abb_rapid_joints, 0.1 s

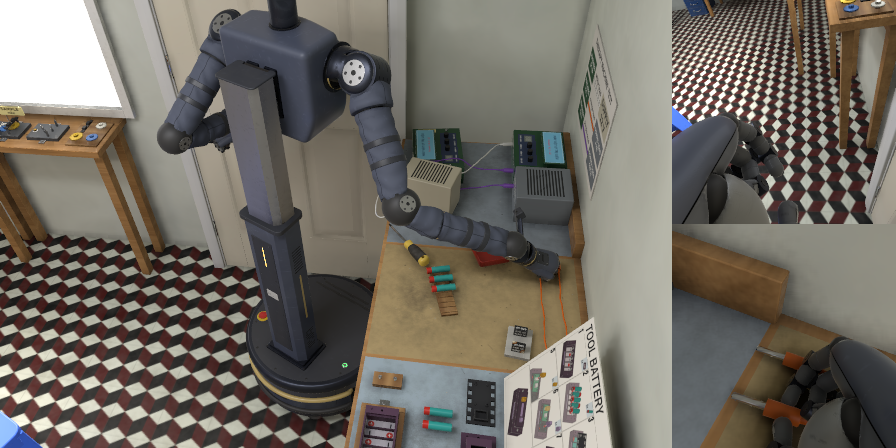R joints -34 34 41 64 81 -31 -3, 216 -690 -4, 35 25 -90, 47 -88 -6, 2, tips 18 34 105, 19 58 107, 6 44 71, -10 40 63, -21 39 56. L joints -56 4 4 134 -35 -94 149, 93 393 84, 28 31 -91, 74 -67 0, 11, tips 17 -28 106, 18 -66 108, 7 -43 74, -10 -40 66, -21 -39 60. Torso joints 838. Base. Camera -1009 -1029 1311, 55 48 -68, 60 -79 -7
T_ROB_R: MoveAbsJ [-34.1,33.8,41.2,64.5,81.1,-31.1,-3.1], vmax, fine, tool0;
T_ROB_R: g_MoveTo 1.8;
T_ROB_R: Set_thumb [17.6,34.1,105.2];
T_ROB_R: Set_index [18.7,58.0,106.7];
T_ROB_R: Set_middle [6.5,43.7,70.7];
T_ROB_R: Set_ring [-9.8,40.1,62.7];
T_ROB_R: Set_little [-20.8,38.8,56.5];
T_ROB_L: MoveAbsJ [-56.1,4.0,4.0,134.0,-35.1,-94.0,149.4], vmax, fine, tool0;
T_ROB_L: g_MoveTo 11.5;
T_ROB_L: Set_thumb [17.1,-28.2,106.3];
T_ROB_L: Set_index [17.7,-65.9,107.6];
T_ROB_L: Set_middle [6.6,-43.5,74.0];
T_ROB_L: Set_ring [-9.8,-39.9,65.9];
T_ROB_L: Set_little [-21.1,-39.1,59.6];
Set_torso [837.8];
Set_base [0.0,0.0,0.0];

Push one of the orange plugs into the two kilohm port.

T_ROB_R: MoveAbsJ [-36.8,34.4,41.7,67.7,80.0,-31.3,0.8], vmax, fine, tool0;
T_ROB_R: g_MoveTo 0.0;
T_ROB_R: Set_thumb [17.8,35.1,105.2];
T_ROB_R: Set_index [18.8,56.0,106.5];
T_ROB_R: Set_middle [6.5,43.7,67.6];
T_ROB_R: Set_ring [-9.9,40.2,60.5];
T_ROB_R: Set_little [-20.0,39.8,54.0];
T_ROB_L: g_MoveTo 11.8;
T_ROB_L: Set_thumb [17.0,-28.0,106.3];
T_ROB_L: Set_index [17.4,-66.2,107.4];
T_ROB_L: Set_middle [6.6,-43.5,74.1];
T_ROB_L: Set_ring [-9.9,-40.0,65.8];
T_ROB_L: Set_little [-20.8,-38.8,59.3];
